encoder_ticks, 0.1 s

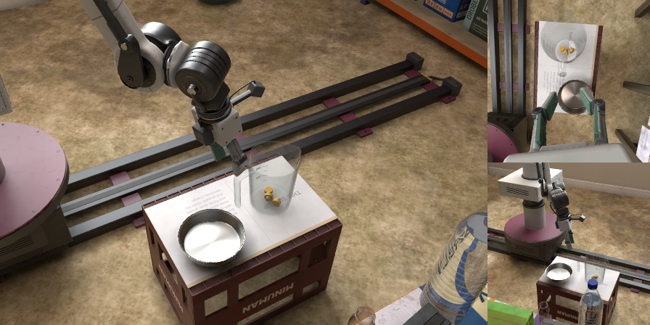R joints 51 51 151 12 84 -65, 499 -494 510, 22 4 -97, 24 -97 1, 47. Torso joints 59. Camera 149 -1129 1211, 37 61 -70, 87 -50 2
2625,2634,3761,2180,3002,1307,47,59

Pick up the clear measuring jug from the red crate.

2641,2658,3850,2273,2927,1357,53,59
